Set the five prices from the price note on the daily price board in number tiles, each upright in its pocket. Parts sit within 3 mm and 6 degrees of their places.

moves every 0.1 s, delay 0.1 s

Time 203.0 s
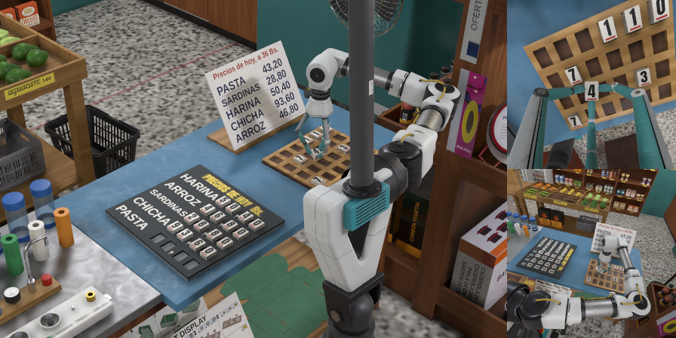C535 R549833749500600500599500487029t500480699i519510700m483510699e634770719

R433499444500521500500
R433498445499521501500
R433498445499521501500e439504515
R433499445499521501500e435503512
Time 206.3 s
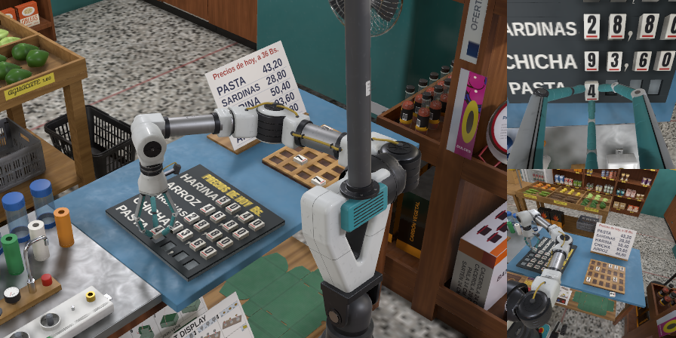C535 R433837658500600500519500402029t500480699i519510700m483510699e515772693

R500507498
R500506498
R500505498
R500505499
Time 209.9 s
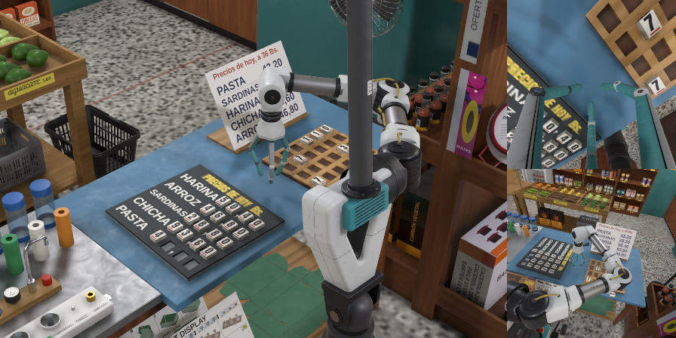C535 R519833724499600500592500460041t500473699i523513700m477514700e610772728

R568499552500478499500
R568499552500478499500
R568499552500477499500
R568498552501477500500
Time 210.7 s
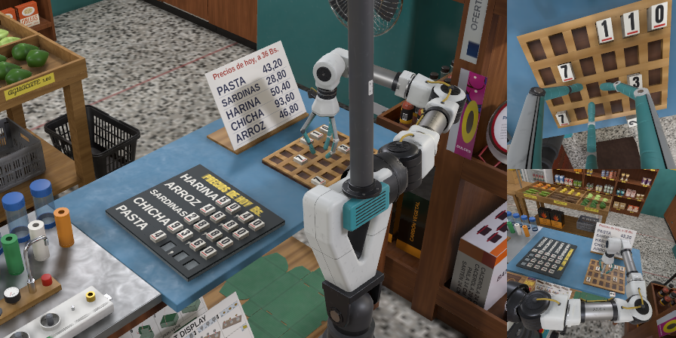C535 R562833757499600499600501508041t500473699i523513700m477514700e642770715

R543502532501486499500
R530504522500490500500
R520505514500493500500
R510504507
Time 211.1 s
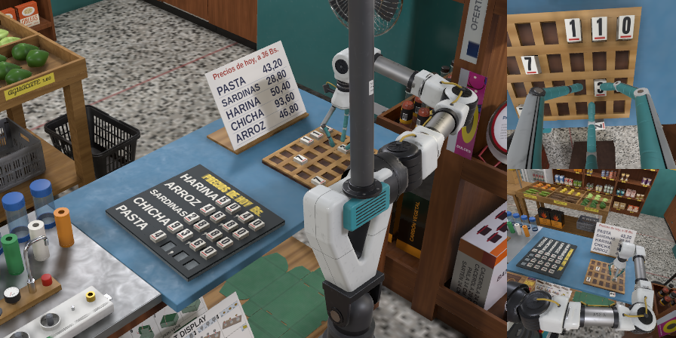C535 R575834767500600499597500523041t500473699i523513700m477514700e646769712

hold
hold
hold
hold
R501501498
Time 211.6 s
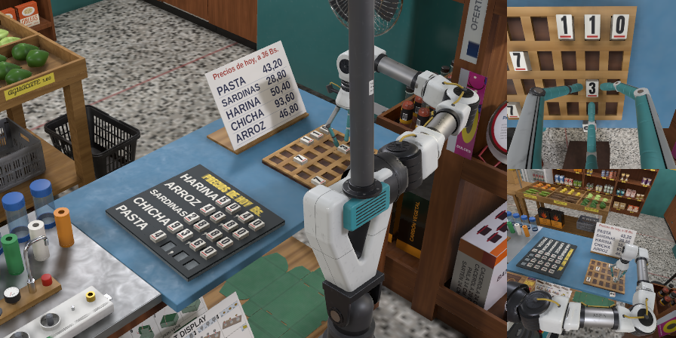C535 R577836768500600499597500525041t500473699i523513700m477514700e646769712

R502503498
R502507498
R501509498
R500510498
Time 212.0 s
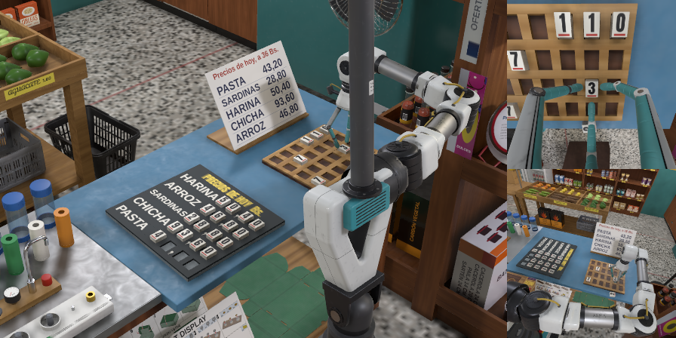C535 R578838768500600499597500525041t500473699i523513700m477514700e647770712

R500509498
R500506499
hold
R500500499
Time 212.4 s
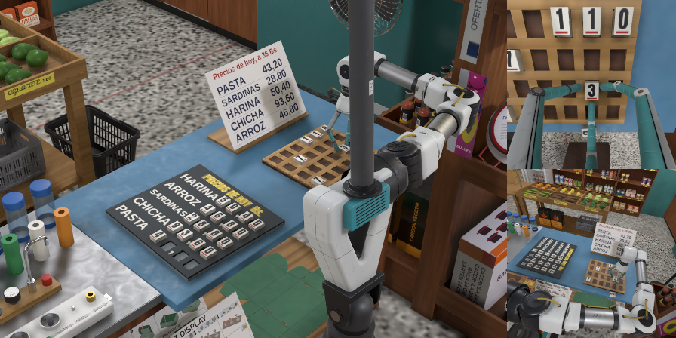C535 R578840768500600499597500525041t500473699i523513700m477514700e647770712

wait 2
Rt500507501i494497500m506496500
hold
Rt500505500
Rt500503499i496498499
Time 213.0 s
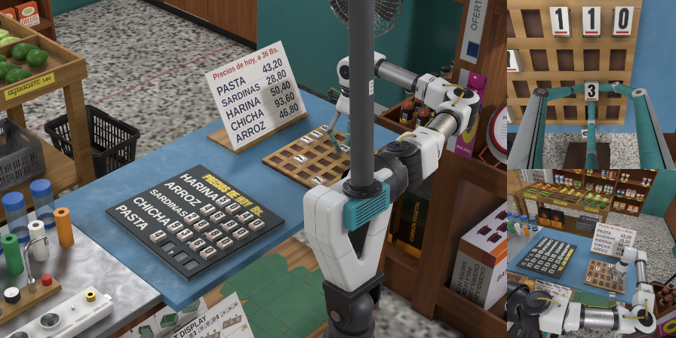C535 R578840768500600499597500525031t500479700i520512700m482510700e647770712

Rt500504499i494496499m502499500
Rt500505498i492495498m503499499
Rt500506498i491493497m504498499
Rt500507498i490492497
Rt500508498i489491496m505498499
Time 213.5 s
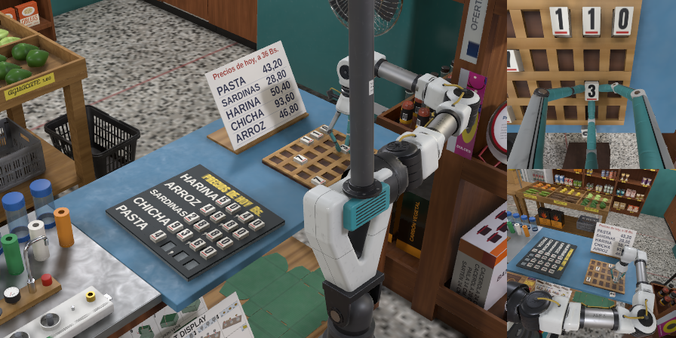C535 R578840768500600499597500525029t500479699i518511700m482510700e647770712

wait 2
R500492498
R499485498
R496480495501501500500
R491479490501503500500e498494502
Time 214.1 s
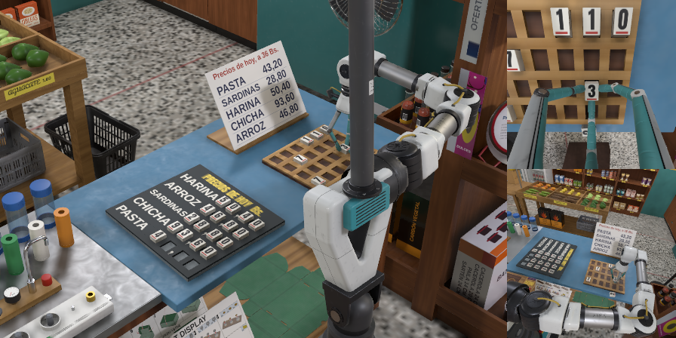C535 R578838768500600499597500525029t500480699i518511700m482510700e647770712

R481482482500507500500
R470486473500510500500
R457491461500515500500
R446495451500518500500
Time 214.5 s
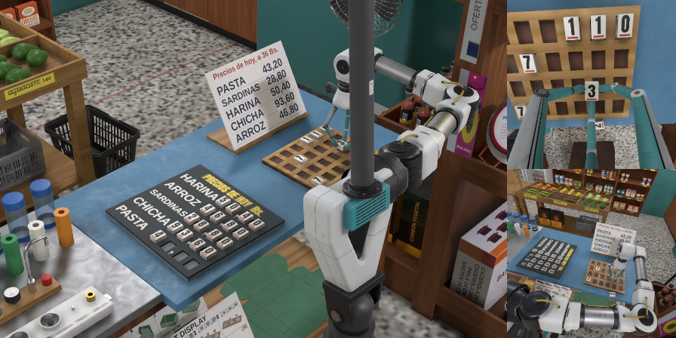C535 R573834764500600500598500519029t500480699i518511700m482510700e646768712

R439497445500521500500
R436498442499522500500
R436499441499522500500
R436499440499522500500e455504521
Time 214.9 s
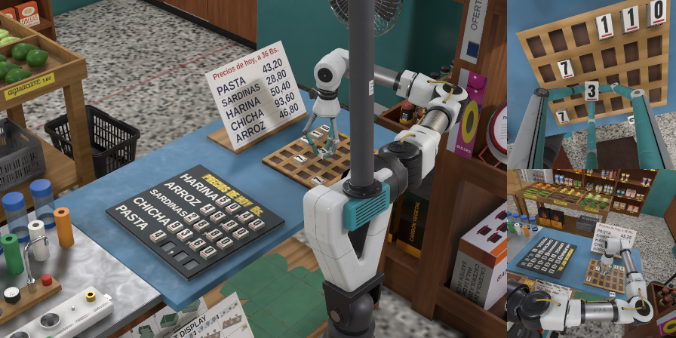C535 R555833749500600500600500498028t500480699i518511700m482510700e638769717

R436499440500522500500e449503521
R436498441500522500500e445502520
R436499441500522500500
R436498441500523500500
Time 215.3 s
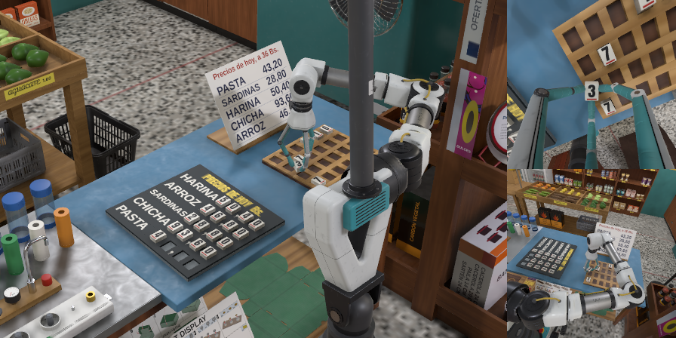C535 R532833729500600500596500472028t500480699i518511700m482510700e617771726

R436499441500523501500
R436499441500523501500
R436499441499522501500
R436499441499522500500e423502499
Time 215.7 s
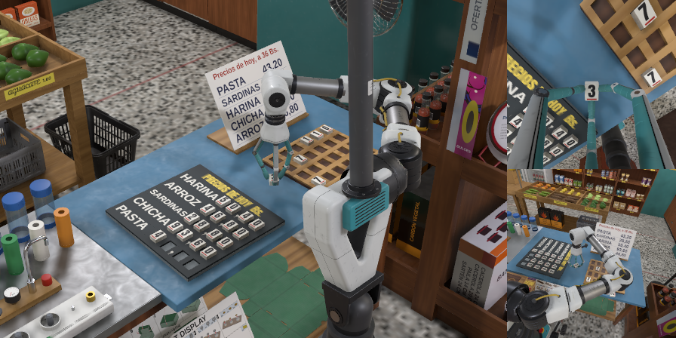C535 R511833711500600500586500449028t500480699i518511700m482510700e594773730

R436499441499522500500
R435498441500522500500
R436498440500522501500
R436499440500522501500
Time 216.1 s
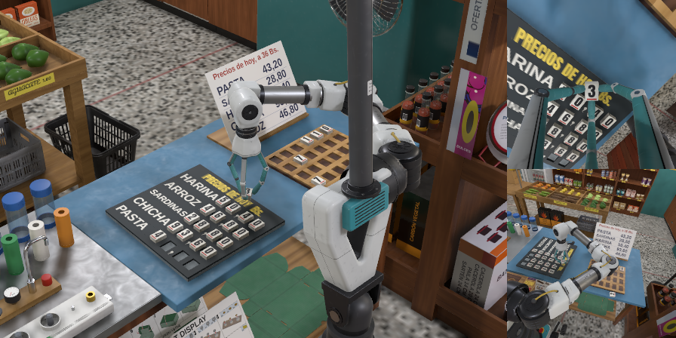C535 R493833695501600499574499433028t500480699i518511700m482510700e574772728

R436499441500522501500
R436499441500522501500
R436499441500522501500
R437499441500522501500
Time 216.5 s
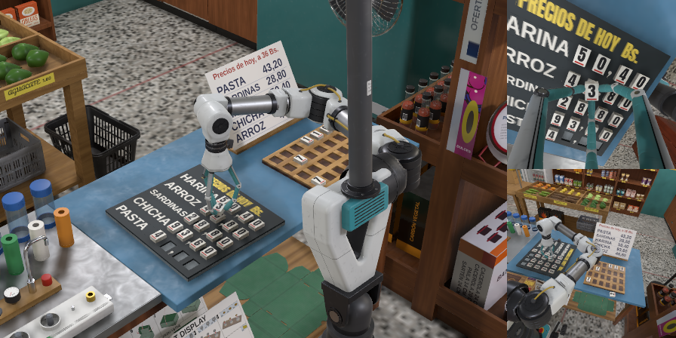C535 R470833675500600499553499415028t500480699i518511700m482510700e543773717

R439498443501521501500
R443499447501520501500
R451501455500517501500
R460504463500514501500
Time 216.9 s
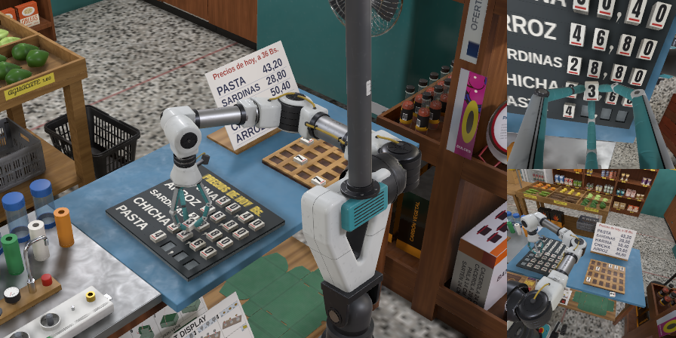C535 R451833658500600500532500405028t500480699i518511700m482510700e523771703

R472507473500510501500
R482508482500507501500
R490506490
R496503495
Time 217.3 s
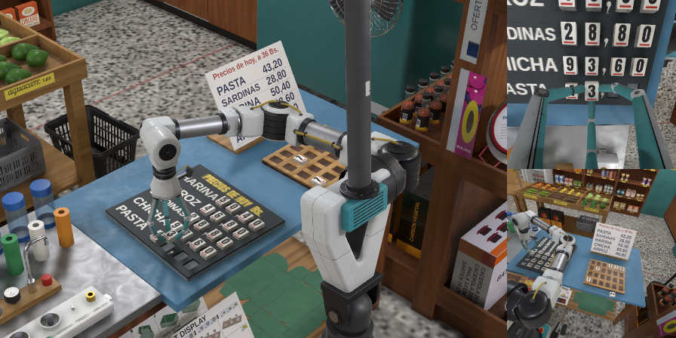C535 R442835649500600500521500402028t500480699i518511700m482510700e517772696

hold
hold
hold
hold
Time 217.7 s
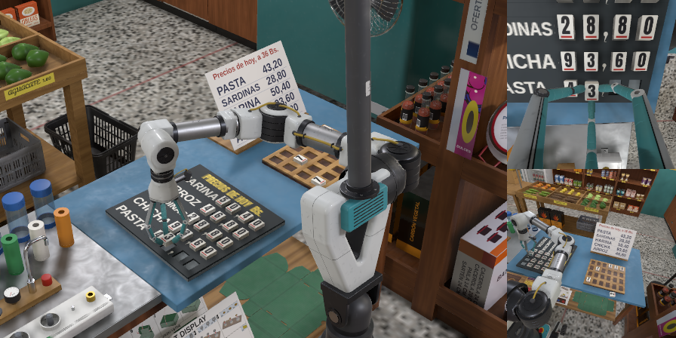C535 R441836649500600500521500402028t500480699i518511700m482510700e517772696

hold
hold
R500500499
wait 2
R500503499
R499507499
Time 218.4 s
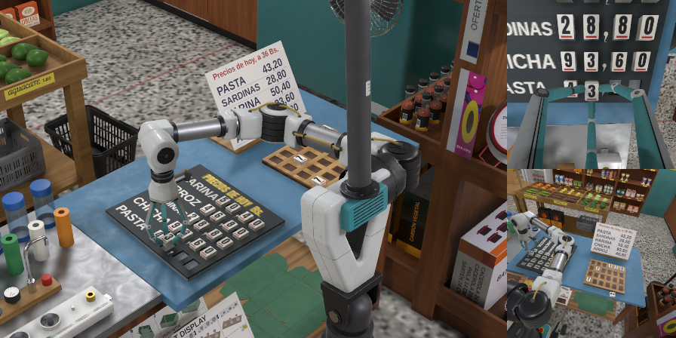C535 R441836649500600499521500402028t500480699i518511700m482510700e517773696

R499509499
R499508499
R499507499
R500506499
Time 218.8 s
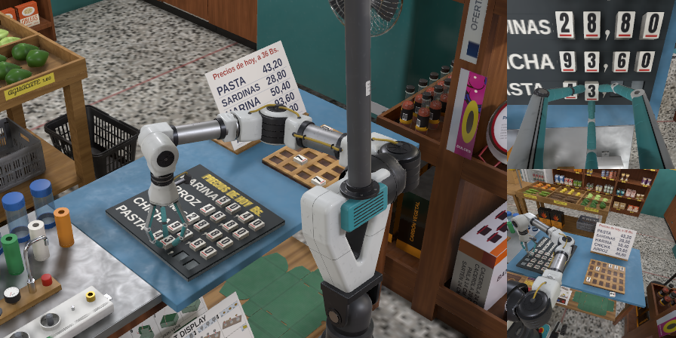C535 R441839649500600500521500402028t500480699i518511700m482510700e517774696

R500506499
R500505499
R500504499
hold
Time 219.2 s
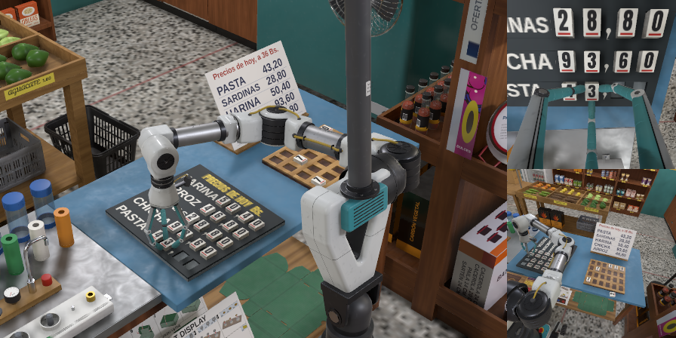C535 R441841649500600499521499402028t500480699i518511700m483511700e517775696

Rt500500501i499498500m500499500
Ri499497499m501498499
Ri498495499
Rt500502499i496494498m502497498
Ri496495499m502498499
Rt500501500i499499500m501500500
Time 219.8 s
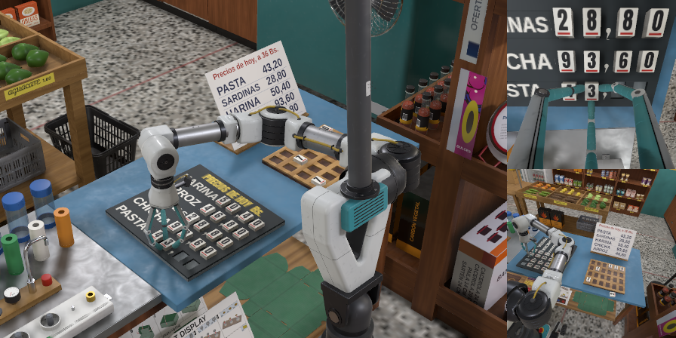C535 R441840649500600500521500402031t500479700i520512700m481511699e517775696

Rt500500501i501501500m499501500
Rt500499500m499501500
Rt500497500i502501500m498501500
Rt500496500i503501500m497501500
Rt500495500i504502500m497502500
Rt500495500i504502500
Ri504502500
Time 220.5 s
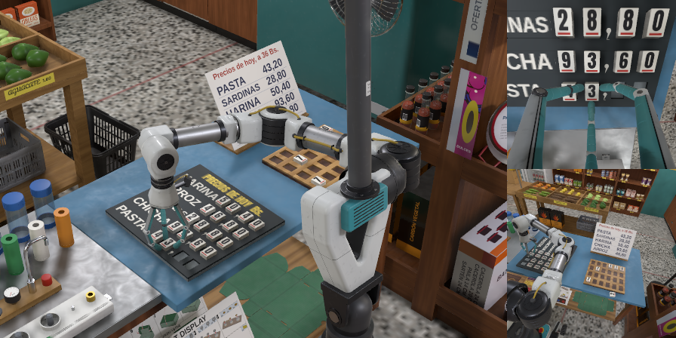C535 R441841649500600500521500402038t500475699i522514699m478513699e517775696

R500499499t500496501i503502501
Rt500496501i503501501
R500498499
R500497499t500496501
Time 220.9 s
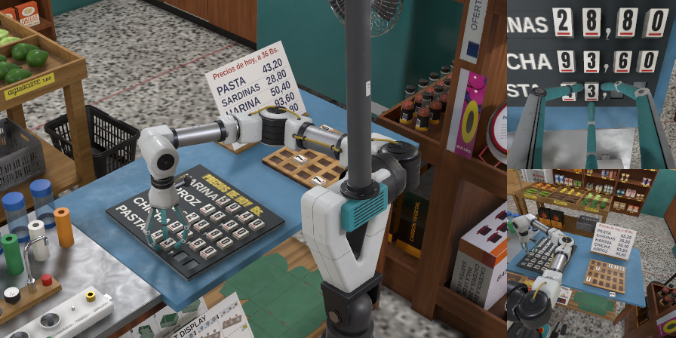C535 R441841649500600499521500402041t500474700i525515700m478513699e517775696

R500492499
R501486500t500496501i498499500
R505483502500499500500i497499500
R511482505500497499500t500501500
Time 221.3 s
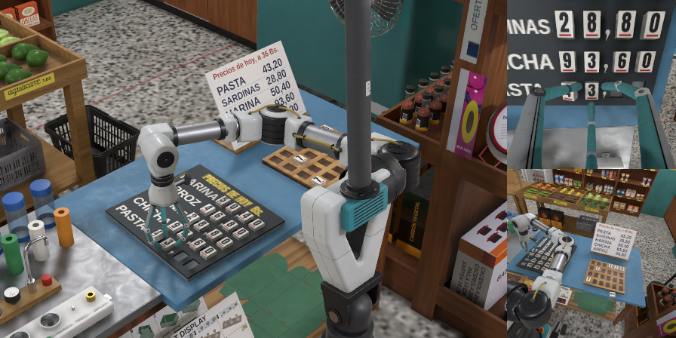C535 R441838649500600500521500402043t500470701i524514700m478513699e517773696

R522485512501493500500
R534488520501489500500t500503499i499499499
R550493529500484500500
R562496537500480499500t500502499
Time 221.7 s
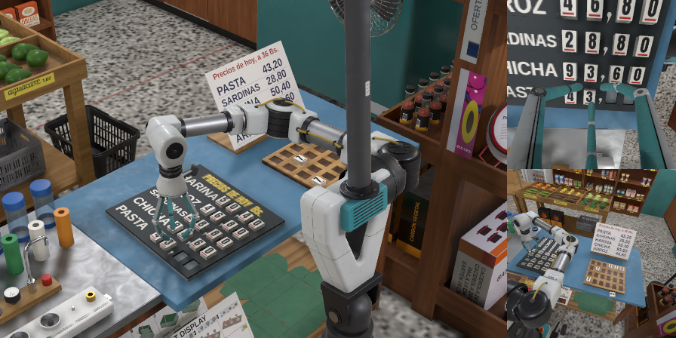C535 R450834655499600500530501405039t500473700i522513699m478513699e524772704

R571498542500478499500
R575499544500477499500
R576499545500476499500
R576499545500476499500
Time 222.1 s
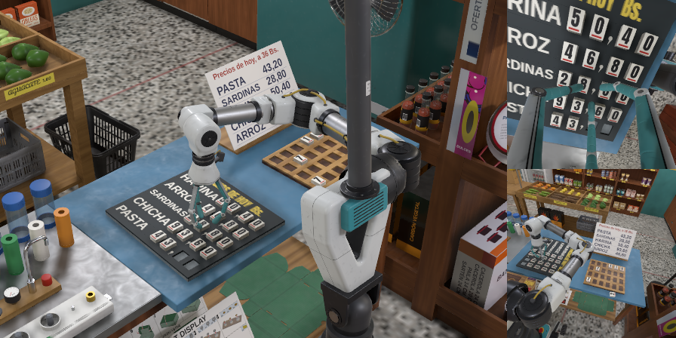C535 R473833669499600500553501415038t500474699i522513699m478513699e546773719

R575499544500476499500
R575499544500476499500
R575499544500476499500
R575499544500476498500
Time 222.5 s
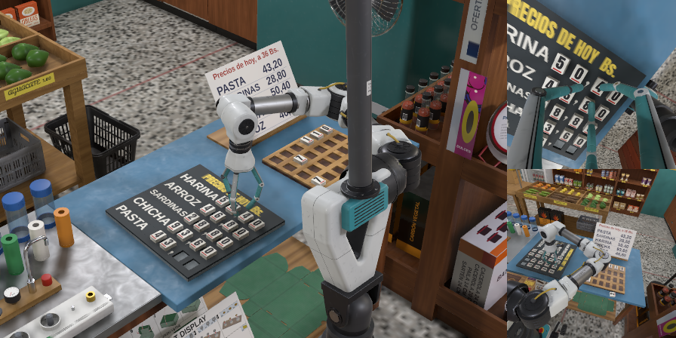C535 R497833683499600500573501432038t500474699i522513699m478513699e573774728

R576499544500476499500
R575499544501476499500
R576499544501476499500e600494492
R575499544501476499500e598492484
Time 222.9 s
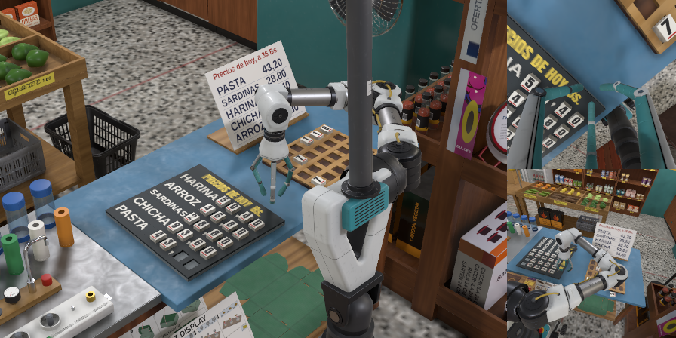C535 R521833697499600500588501453038t500474699i522513699m478513699e603773729

R575499544500476499500e596491476
R575499544500476499500e593492468
R575499544500476499500e588491462
R575498545501476499500
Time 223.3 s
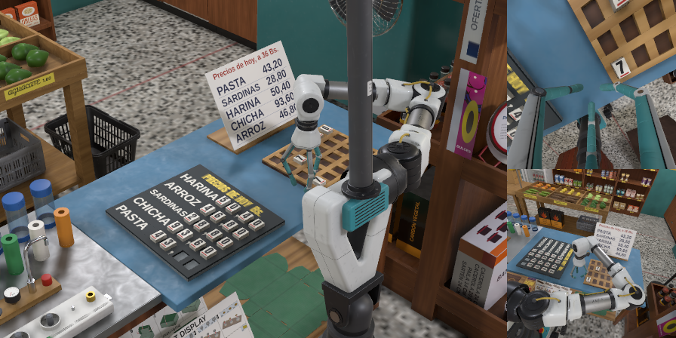C535 R545834712499600500597500478038t500474699i522513699m478513699e633770720

R575498545501476499500
R575498545501476499500
R576498544500475500500
R575499544500476500500
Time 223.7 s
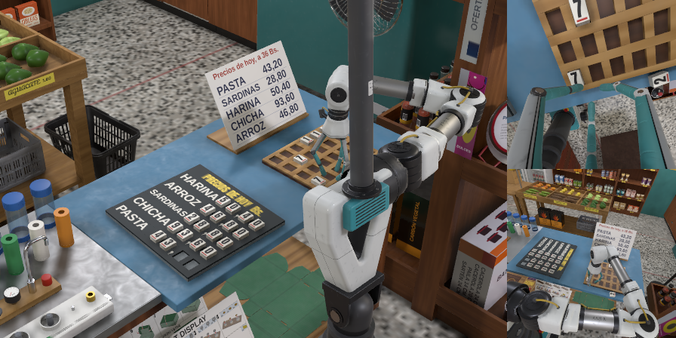C535 R568833726500600500600500503038t500474699i522513699m478513699e655767705

R572499542500476500500
R567499540501478499500
R558502534501481499500
R548506528501485499500
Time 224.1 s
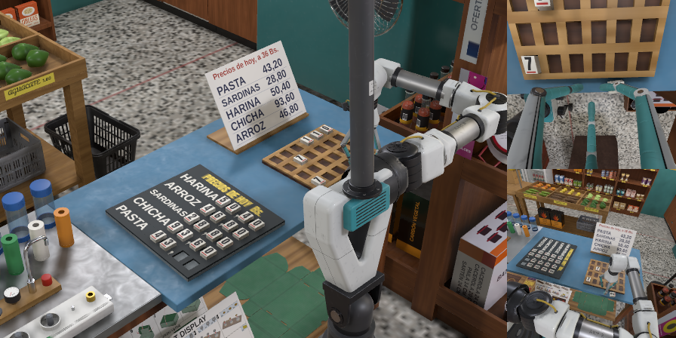C535 R590834739500600499596501527038t500474699i522513699m478513699e666764693

R534511519501489500500
R522513512501493500500
R512510506501496500500
R506506502
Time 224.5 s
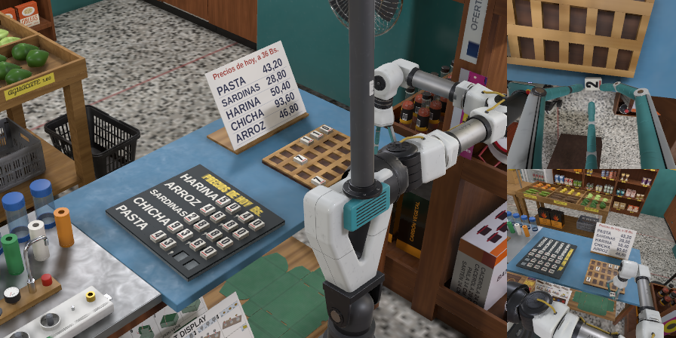C535 R599838744500600500593500537038t500474699i522513699m478513699e669763689

hold
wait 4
R499498498
hold
hold
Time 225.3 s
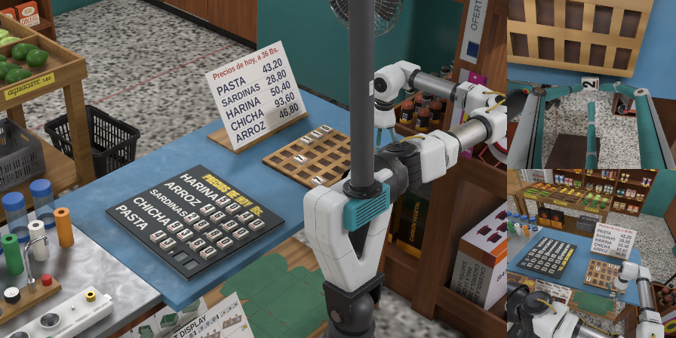C535 R600838745500600500593500537038t500474699i522513699m478513699e669762688

Rt500492500i507504500m513492500
R499498499
Rm510494500
hold
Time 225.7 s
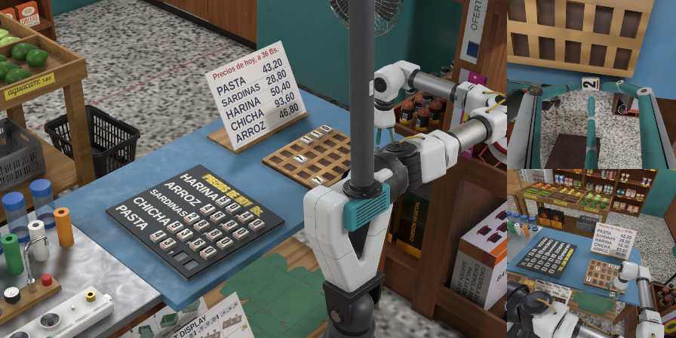C535 R600838745500600500593500537039t500467699i528517699m489506699e669762688

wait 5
R499501497500501500500e500503500
R499503496e499504501
R499506496500502500500
R499509497500501500500
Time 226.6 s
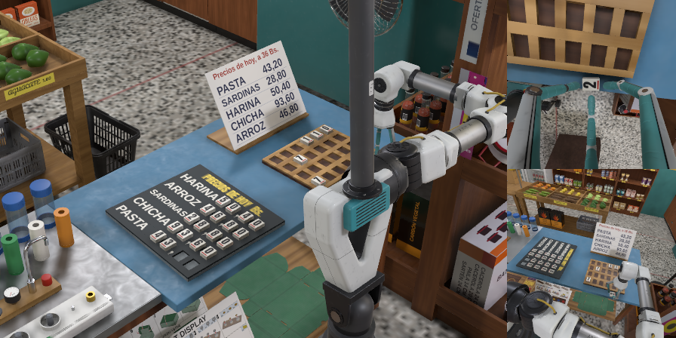C535 R600839744500600500593500537039t500466699i529517699m491505699e669763689

R500510498
R500510498
R500506499
hold
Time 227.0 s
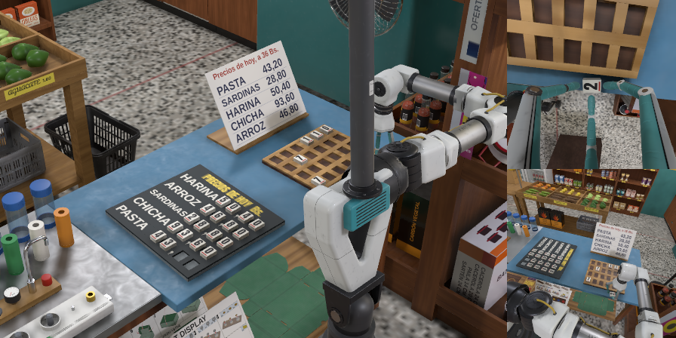C535 R599842744500600500593500536039t500466699i529517699m491505699e669763689

hold
hold
Rt500509500i492495500m504498500
hold
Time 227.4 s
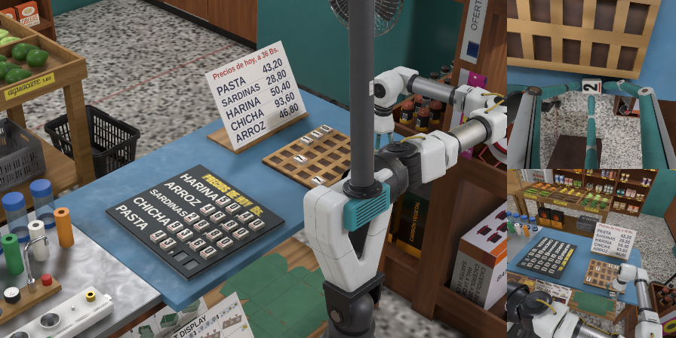C535 R599843744500600500593500536035t500469699i527516699m491505700e669763689

hold
Rt500505500i495496500
Rt500507500i493494500
Rt500509499i491492499
Rt500510498i490489498
Rt500511497i489487496m501499500
Rt500511495i488485494m502498499
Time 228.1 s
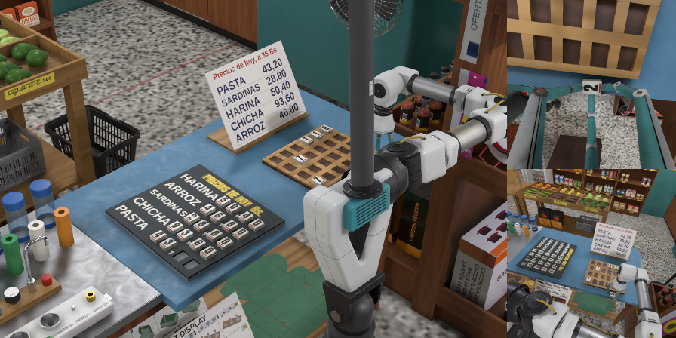C535 R599843744500600500593500536027t500475701i522515701m494504700e669763689

hold
hold
hold
hold
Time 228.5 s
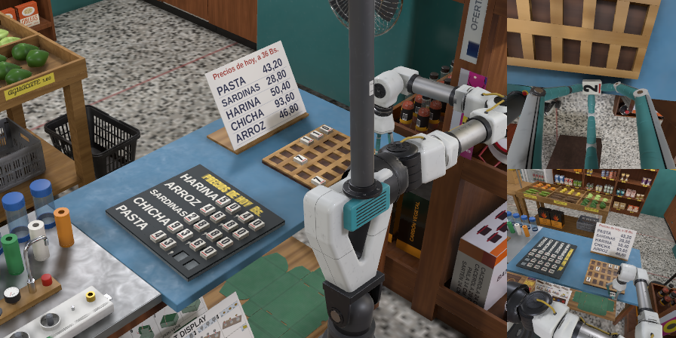C535 R600843744500600500593500536026t500475699i522514700m494503699e669763689

R499487499
R499476498
R495471496500498500500
R490474491500494500500
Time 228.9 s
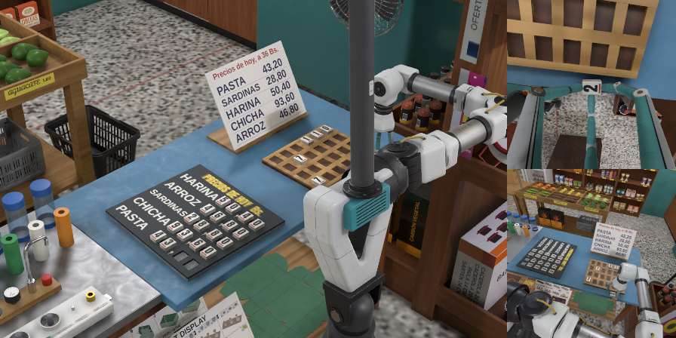C535 R599839744500600500593500536026t500475699i522514700m494503699e669763689

R478481484500488500500
R467486476500481500500
R452491466500473500500
R441495458500466500500
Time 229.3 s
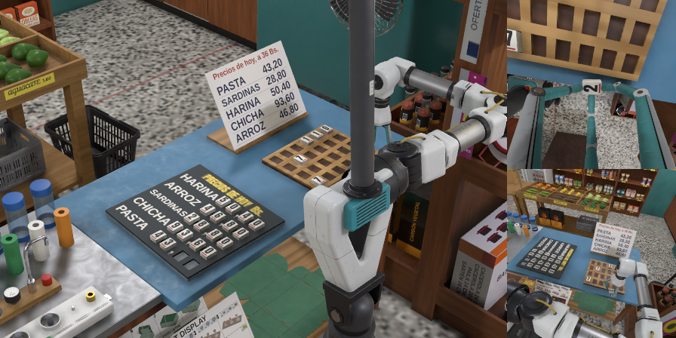C535 R594834741500600500589500545026t500475699i522514700m494503699e668763691

R433497452500462500500
R430498449500460500500
R429498449499460500500
R428499449499459500500e446511546
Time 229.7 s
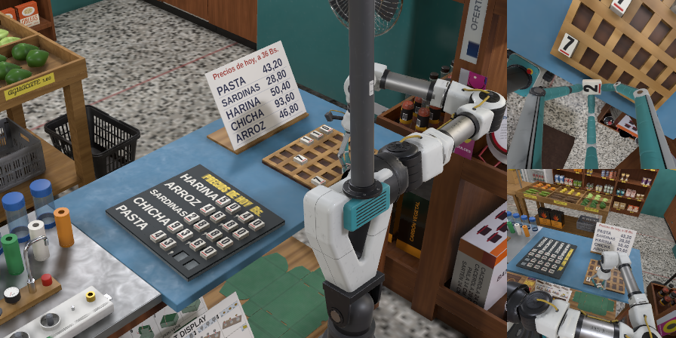C535 R572833725500600500561500579026t500475699i522514700m494503699e655767705

R428499449499459500500
R428499449500459500500
R429498448500459500500
R429499448500460501500
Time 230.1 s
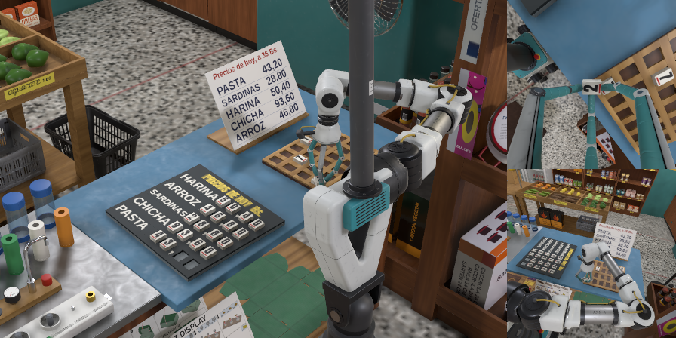C535 R549833710501600500521500598026t500475699i522514700m494503699e632771720

R429498448500459501500e411507528
R429499448500459501500e409505522
R429498449500459500500e406503515
R429499449499460500500e406504507
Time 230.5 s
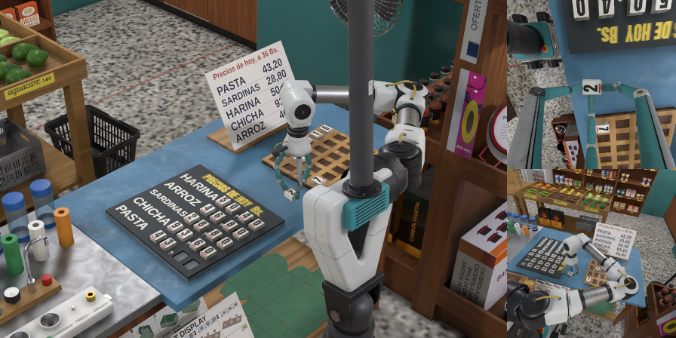C535 R526833695500600500476500597026t500475699i522514700m494503699e602773729

R429499449499460500500
R429499448499459501500
R429499448500459501500
R429499448500459501500
